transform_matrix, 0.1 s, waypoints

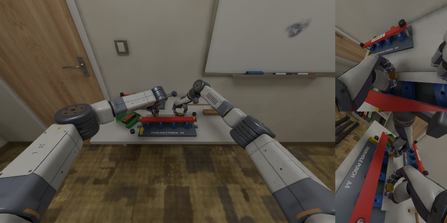R 714 -76 54, 0 0 -100, 27 96 0, 24, tips 15 25 124, 23 65 126, 6 64 126, -10 40 66, -21 39 59. L 714 83 54, 0 1 -100, -87 -49 -1, 23, tips 16 -28 124, 24 -65 125, 6 -66 125, -10 -40 66, -21 -39 59. Base. Head 0 38. Camera 136 0 529, 79 0 -62, 0 -100 0
right matrix: -0.964 0.266 -0.003 0.714 0.266 0.964 -0.002 -0.076 0.003 -0.003 -1.000 0.054; gripper: 0.024; thumb: 0.015 0.025 0.124; index: 0.023 0.065 0.126; middle: 0.006 0.064 0.126; ring: -0.010 0.040 0.066; little: -0.021 0.039 0.059
left matrix: 0.486 -0.874 0.004 0.714 -0.874 -0.486 0.006 0.083 -0.003 -0.006 -1.000 0.054; gripper: 0.023; thumb: 0.016 -0.028 0.124; index: 0.024 -0.065 0.125; middle: 0.006 -0.066 0.125; ring: -0.010 -0.040 0.066; little: -0.021 -0.039 0.059
base: 0.000 0.000 0.000
head: 0.003 0.666

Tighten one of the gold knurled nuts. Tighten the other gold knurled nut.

right matrix: -0.961 0.277 0.000 0.715 0.277 0.961 -0.005 -0.077 -0.002 -0.004 -1.000 0.054; gripper: 0.006; thumb: 0.017 0.043 0.119; index: 0.023 0.060 0.123; middle: 0.006 0.056 0.122; ring: -0.010 0.040 0.064; little: -0.021 0.039 0.057
left matrix: 0.478 -0.879 0.001 0.714 -0.879 -0.478 0.003 0.082 -0.002 -0.002 -1.000 0.055; gripper: 0.005; thumb: 0.017 -0.050 0.116; index: 0.022 -0.054 0.122; middle: 0.006 -0.056 0.121; ring: -0.010 -0.040 0.063; little: -0.021 -0.039 0.057
head: -0.005 0.667
